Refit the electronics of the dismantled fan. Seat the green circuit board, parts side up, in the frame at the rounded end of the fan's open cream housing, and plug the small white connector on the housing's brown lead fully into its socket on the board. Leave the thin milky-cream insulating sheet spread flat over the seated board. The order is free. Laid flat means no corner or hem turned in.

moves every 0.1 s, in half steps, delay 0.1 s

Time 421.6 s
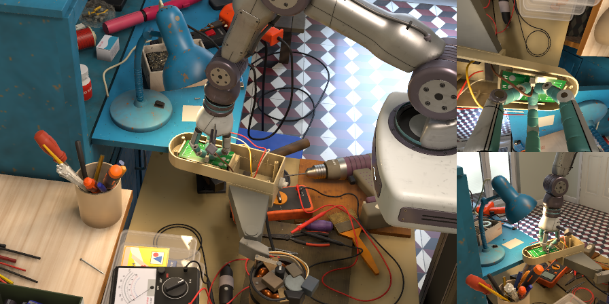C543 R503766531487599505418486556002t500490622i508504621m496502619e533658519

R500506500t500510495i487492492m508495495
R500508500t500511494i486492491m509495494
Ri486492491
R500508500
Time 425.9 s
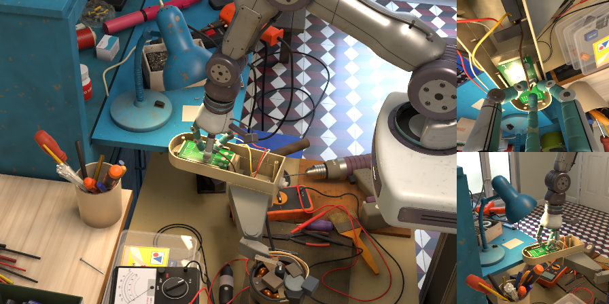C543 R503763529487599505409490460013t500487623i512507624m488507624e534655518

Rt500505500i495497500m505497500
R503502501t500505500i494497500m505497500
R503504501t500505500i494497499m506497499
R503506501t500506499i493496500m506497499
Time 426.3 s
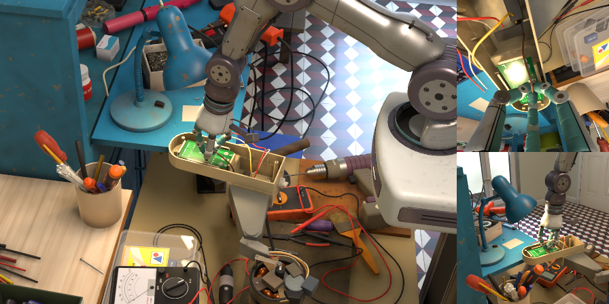C543 R503763529487599505410491457002t500492624i507504624m494504624e534655518

R502506499t500507499i494496501m507496502
R502508499t500508496i489494494m513492498
R503510501500500500500t500512494i487492491m512493491
R503514501t500513494i483490491m513492489
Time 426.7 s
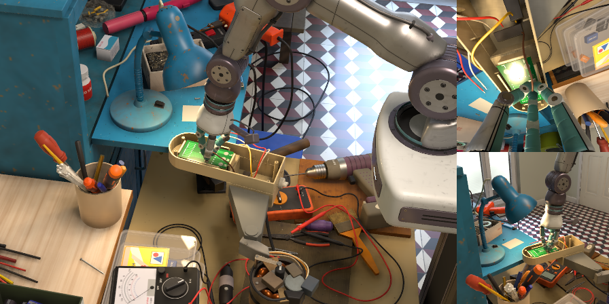C543 R503763529487599505410490457000t500493625i506503627m496502628e534656518

Rt500510496i485491493m511494490
Rt500509496i486492494
Ri486492493
Rt500511494i485491491m513492490
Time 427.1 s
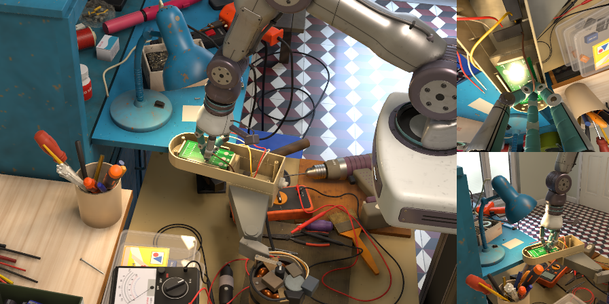C543 R503763529487599505410490457000t500495625i504502627m496503626e534656518

R501514502i484491491m515492490
R501518504t500512493i482490489m516491489
R503522503t500513492i481489488m517490488
R501524504t500514492i480489487m518490487
Rt500515491i479488486m519489486
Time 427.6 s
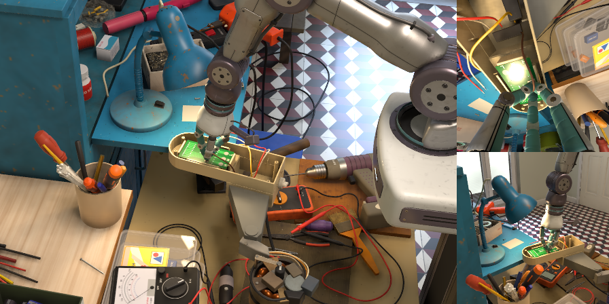C543 R503763529486599505410490457000t500495624i504502626m496502625e534656518

Rt500516491i478487485m520488485
R501524504t500517490i477487484m521488484
Ri476486483m522487483
Rt500518489i475486482m523487482
Rt500519488i474485480m524486480
Rt500520487i473484479m525486479
R502528506t500521487i472484478m526485478
R502530506t500521486i471483476m527485476
R502534506t500522485i470483475m527484475
R502536506t500523485i469482474m528484474
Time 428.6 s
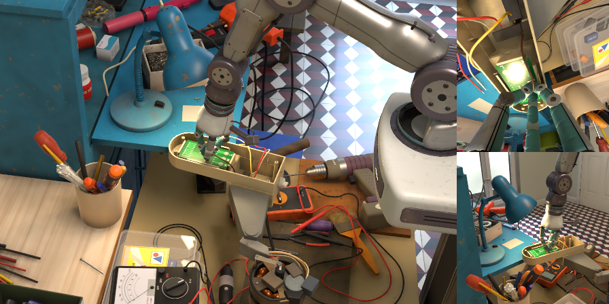C543 R503763529486599505410490457000t500496624i504502626m496502625e534656518

R497502503500500500500t500524484i469482473m529483473
Rt500524483i468481471m530483471
Rt500525482i467481469m531482470
R501504502500500500500i466481468m531482469
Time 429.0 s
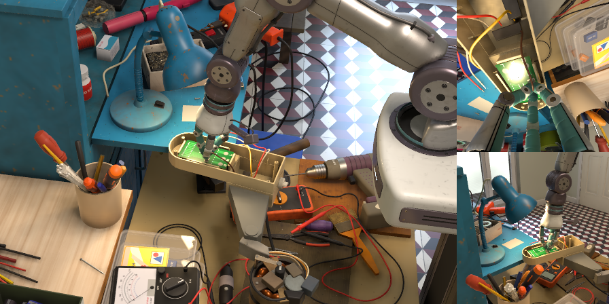C543 R502763529486599505410490457000t500496624i504502626m496502625e534656517

Rt500526481i466480467m532482468
Ri465480466
R499504503t500527480i465480465m532481466
R499502503t500524483i468482471m529483472
R499500503t500521486i472484476m526485477
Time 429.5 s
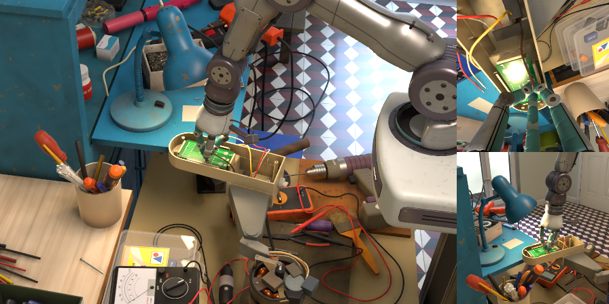C543 R502763529486599505410490457000t500496624i504502626m496502625e534656518

R499500503t500522486i471483475m527484476
Rt500523485i470482474m528484475
Rt500523484i469482472m529483473
Rt500524483i468481471m530483472
Rt500525482i467481469m530483470
Ri466481468m531482469
R501500502t500526481i466480467m532482468
R501498502t500527480i465480465m532481466
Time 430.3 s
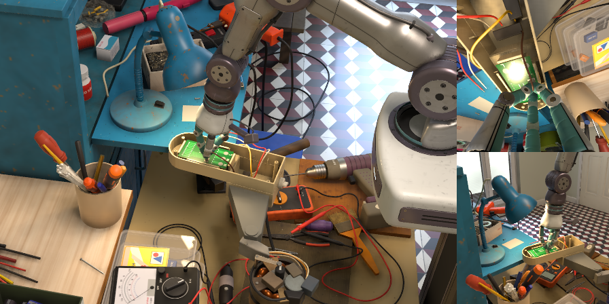C543 R502763529486599505410490457000t500496624i504502626m496502625e534655518

Rt500528479i464479464m533481465
R498498501t500528478i463479462m534481463
Rt500529477i463479460m534480462
Ri462478459m535480461
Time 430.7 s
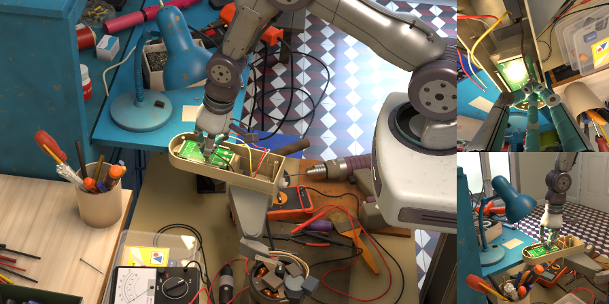C543 R502762529486599505410490457000t500496624i504502626m496502625e534655517

R501500502t500530475i462478457m535480459
Rt500531475i461478456m536479458
R501502502t500531474i461477454m536479456
R501504502t500532473i460477453m537479455
R501506502t500532472i460477451m537479453
R500508500
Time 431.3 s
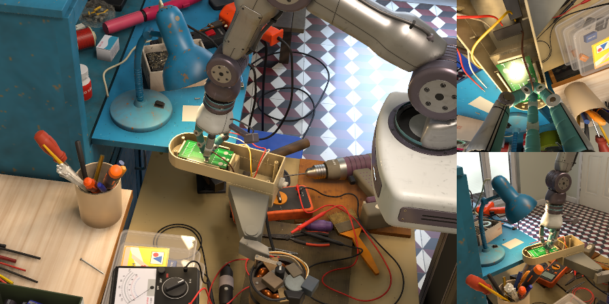C543 R503762529486599505410490457000t500496624i504502626m496502625e534655518

R500508500t500531474i461478454m536479456
Rt500519485i474485474m525486475
Rt500499496i497498492m503498493
Rt500489499i510506497m491505498
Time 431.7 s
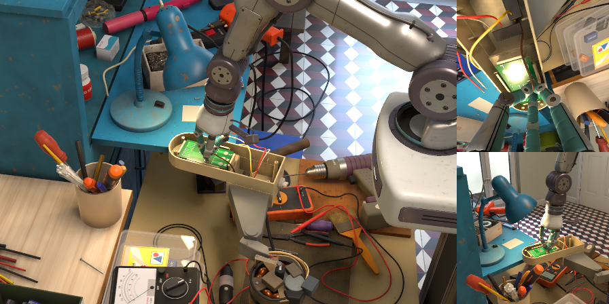C543 R503763529486599505410490457000t500496624i504502626m496502625e534656518

Rt500487501i511506498m489506500
Rt500487503i510506500m489506501
Rt500493502i505503501m495503501
Rt500499500i501501500m499500500
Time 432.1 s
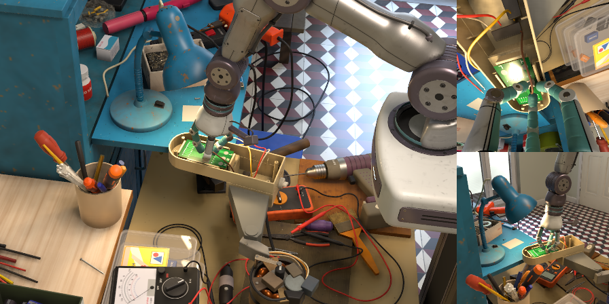C543 R502764529486599505410490457017t500484623i513507623m487508623e534656518

Rt500502499
Rt500503500
R503496501501500502500t500502500
R504488501502500506500
R506480500504500511500
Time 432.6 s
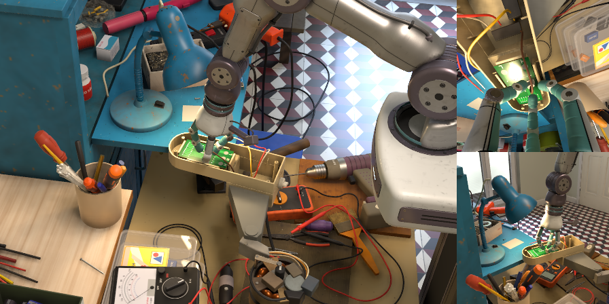C543 R502763529485599506410489457018t500484623i514508623m486508623e534656518

R508476499506500517500
R512476498507498521500
R513476495511496524500
R511480496510494522500
